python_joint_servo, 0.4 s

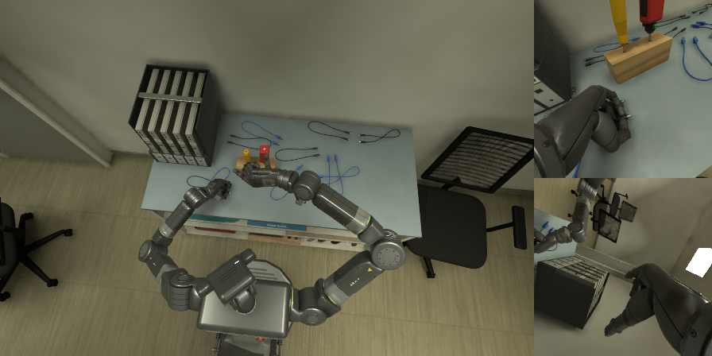R joints 146 38 -103 101 150 -29 -98, 483 30 460, 78 51 -37, -55 84 0, 72, tips 15 -12 123, 16 106 124, 6 44 74, -10 40 66, -22 39 60. L joints 37 43 -27 112 53 -69 39, 511 167 12, -6 -42 -90, -99 13 0, 0, tips 17 -35 106, 20 -55 107, 6 -44 69, -10 -40 61, -21 -40 55. Torso joints 194. Base. Camera 99 -58 1354, 35 3 -93, 10 -99 1
right.servo_j([2.548, 0.658, -1.806, 1.759, 2.624, -0.498, -1.718])
right.gripper.move(0.072)
right.move_thumb(0.015, -0.012, 0.123)
right.move_index(0.016, 0.106, 0.124)
right.move_middle(0.006, 0.044, 0.074)
right.move_ring(-0.010, 0.040, 0.066)
right.move_little(-0.022, 0.039, 0.060)
left.servo_j([0.646, 0.744, -0.474, 1.960, 0.932, -1.207, 0.685])
left.gripper.move(0.000)
left.move_thumb(0.017, -0.035, 0.106)
left.move_index(0.020, -0.055, 0.107)
left.move_middle(0.006, -0.044, 0.069)
left.move_ring(-0.010, -0.040, 0.061)
left.move_little(-0.021, -0.040, 0.055)
torso.move(0.194)
base.move(0.000, 0.000, 0.000)

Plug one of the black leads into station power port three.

right.servo_j([2.548, 0.659, -1.806, 1.760, 2.624, -0.497, -1.717])
right.move_middle(0.006, 0.043, 0.074)
right.move_ring(-0.011, 0.040, 0.066)
left.servo_j([0.852, 0.683, -0.426, 1.972, 1.063, -1.380, 0.820])
left.move_thumb(0.018, -0.039, 0.104)
left.move_index(0.019, -0.051, 0.105)
left.move_middle(0.006, -0.044, 0.064)
left.move_ring(-0.010, -0.041, 0.057)
left.move_little(-0.021, -0.041, 0.052)
